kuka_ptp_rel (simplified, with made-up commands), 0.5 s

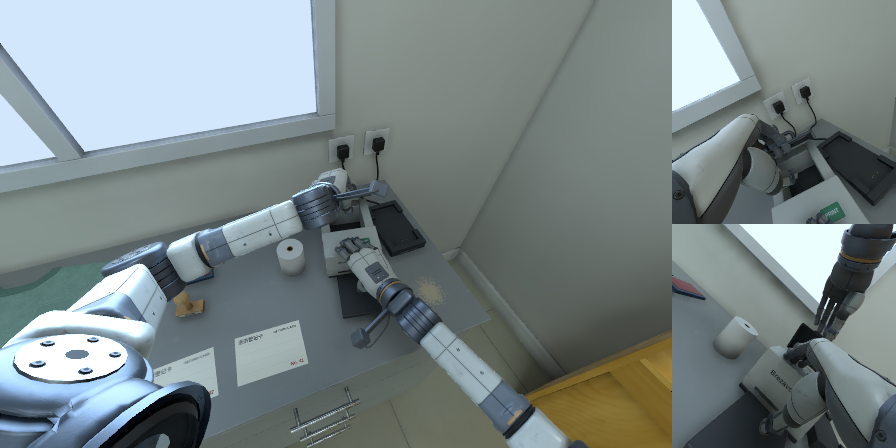R joints 31 13 -68 79 7 -10 22, 456 152 79, 39 45 -80, 42 69 59, 93, tips 15 -7 124, 21 100 125, 4 101 125, -12 101 121, -28 101 104. L joints 36 45 -45 110 7 -71 85, 549 201 198, 41 -15 -90, -82 -49 -29, 23, tips 15 -28 125, 21 -66 125, 4 -66 125, -12 -66 122, -28 -69 109. Torso joints 651. Camera 111 32 641, 61 28 -74, 42 -91 0

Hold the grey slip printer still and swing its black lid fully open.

R: PTP_REL {A1 0.00, A2 -0.02, A3 -0.01, A4 -0.05, A5 0.00, A6 0.03, A7 0.00}
R: GRIP(77.7)
R: SET_index({index_x 0.6, index_y 1.1, index_z 0.7})
L: PTP_REL {A1 -13.32, A2 -4.38, A3 -0.16, A4 -9.78, A5 -36.43, A6 19.61, A7 20.57}
L: GRIP(23.6)
